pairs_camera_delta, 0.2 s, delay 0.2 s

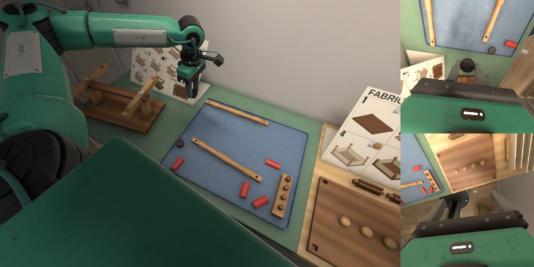R 500 111 250, 0 60 80, 80 48 -36, 110. L -28 -158 678, 0 60 80, -50 69 -52, 34. Base. Head 37 53. Camera 655, 0 -60 -80

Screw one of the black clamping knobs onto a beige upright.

R: position x=+0 y=+0 z=+0 | L: position x=-88 y=-46 z=+10 rotation rx=+0.1 ry=-11.5 rz=-15.3 grip=-34 | base forward=+0 left=+0 turn_left=+0.0 | head pan=-0.1 tilt=+0.0
